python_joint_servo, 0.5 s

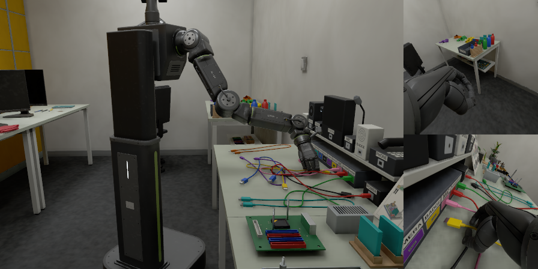R joints -16 30 57 60 -12 -70 116, 63 -742 7, 11 -32 -94, -94 -33 0, 4, tips 15 27 90, 15 52 92, 5 37 62, -8 34 56, -18 33 50. L joints 120 -4 136 127 -63 -78 -111, 419 303 261, 4 -50 -87, -100 -9 0, 0, tips 14 -36 90, 16 -45 92, 5 -37 57, -8 -35 51, -18 -34 46. Torso joints 822. Base. Camera -1089 -880 404, 85 47 -22, 48 -88 -1
right.servo_j([-0.274, 0.524, 0.987, 1.042, -0.209, -1.220, 2.024])
right.gripper.move(0.004)
right.move_thumb(0.015, 0.027, 0.090)
right.move_index(0.015, 0.052, 0.092)
right.move_middle(0.005, 0.037, 0.062)
right.move_ring(-0.008, 0.034, 0.056)
right.move_little(-0.018, 0.033, 0.050)
left.servo_j([2.087, -0.061, 2.377, 2.222, -1.098, -1.365, -1.938])
left.gripper.move(0.000)
left.move_thumb(0.014, -0.036, 0.090)
left.move_index(0.016, -0.045, 0.092)
left.move_middle(0.005, -0.037, 0.057)
left.move_ring(-0.008, -0.035, 0.051)
left.move_little(-0.018, -0.034, 0.046)
torso.move(0.822)
base.move(0.000, 0.000, 0.000)

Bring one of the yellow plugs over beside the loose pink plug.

right.servo_j([-0.279, 0.521, 0.991, 1.049, -0.207, -1.223, 2.022])
right.gripper.move(0.000)
right.move_thumb(0.015, 0.032, 0.090)
right.move_index(0.016, 0.047, 0.092)
right.move_middle(0.005, 0.036, 0.062)
right.move_ring(-0.009, 0.034, 0.055)
right.move_little(-0.018, 0.033, 0.049)
left.move_thumb(0.015, -0.038, 0.089)
left.move_index(0.016, -0.043, 0.091)
left.move_middle(0.005, -0.037, 0.058)
